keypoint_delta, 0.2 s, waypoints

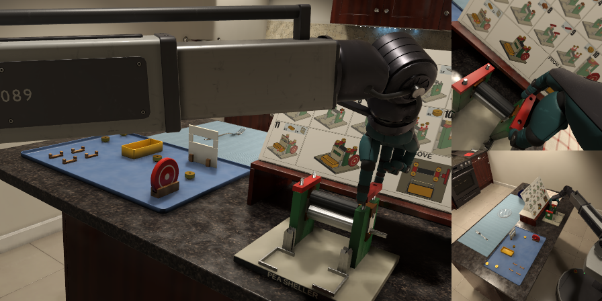R 249 233 628, -5 100 3, 50 0 87, 65, tips 15 6 122, 24 76 123, 6 96 123, -8 29 69, -18 29 63. Base. Camera 381, 2 29 96, 100 -7 0

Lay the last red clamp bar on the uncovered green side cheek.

R500501500507500513492500487t499510499i500500500m500488500r500500499l501500501 B500500500
